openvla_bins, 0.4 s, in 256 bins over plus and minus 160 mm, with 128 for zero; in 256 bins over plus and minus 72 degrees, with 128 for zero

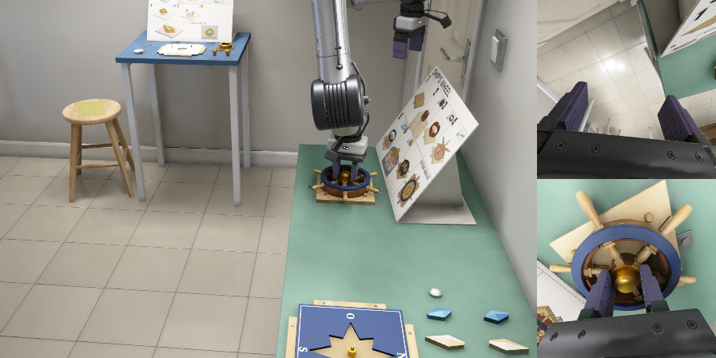R 203 -16 1507, 1 87 49, -94 -16 30, 36. L 414 -383 1697, 0 88 48, -62 38 -69, 94. Base. Camera 770, 0 -87 -49

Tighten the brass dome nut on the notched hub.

128 128 128 128 50 84 97 128 128 128 128 128 128 255 128 128 128
